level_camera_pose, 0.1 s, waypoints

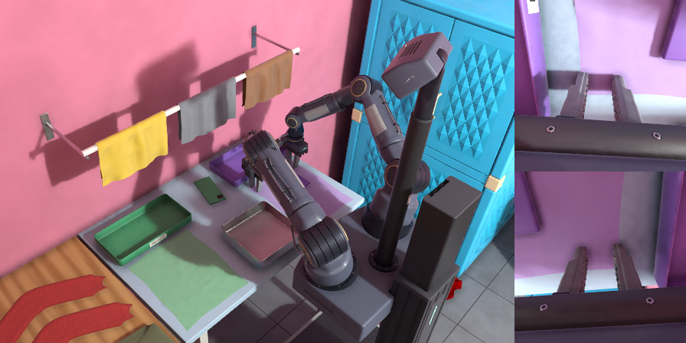R 167 1338 1632, 0 100 0, -70 0 71, 28. L 16 1338 1485, 0 100 0, 70 0 -71, 26. Base. Camera 1351, 1 65 76, 100 -2 0
R542835658500600500430500571028 L504835621500600500570500429026 B500500500

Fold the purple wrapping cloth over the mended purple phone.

R542836658500600500430500571023 L504836621500600500570500429021 B501500500
